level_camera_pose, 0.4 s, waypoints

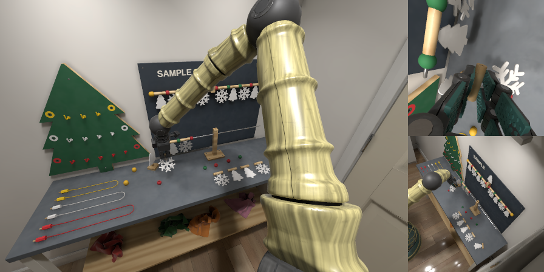R -205 497 662, -12 91 40, 29 42 -86, 15. Base. Head -41 31. Camera 653, 0 51 86, 100 0 0
R449624415488591540529542414015 B500500500 E500500

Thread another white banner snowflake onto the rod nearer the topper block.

R433618422482581556526559424009
